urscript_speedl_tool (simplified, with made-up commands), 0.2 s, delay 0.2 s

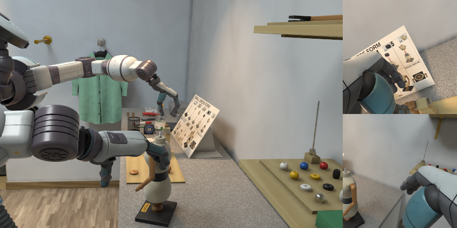R -77 337 724, 12 85 52, 90 -31 29, 119, tips 21 -14 152, 30 130 154, 6 130 155. L 2 424 1644, 0 100 0, -93 0 -37, 38, tips 21 -29 153, 34 -87 155, 9 -87 154. Base. Camera 660, 1 25 97, 100 -5 0

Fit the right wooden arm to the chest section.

right: speedl(in_tool([0.000, 0.000, 0.000, 0.00, 0.00, 0.00]), a=5)
right: rq_move(0)
right: set_thumb([0.000, 0.000, 0.000])
right: set_index([0.000, 0.000, 0.000])
right: set_middle([0.000, 0.000, 0.000])
left: speedl(in_tool([-0.002, -0.002, 0.060, 0.01, 0.01, -0.05]), a=5)
left: rq_move(174)
left: set_thumb([0.000, 0.000, 0.000])
left: set_index([0.000, 0.000, 0.000])
left: set_middle([0.000, 0.000, 0.000])
set_base([0.000, 0.000, 0.00])
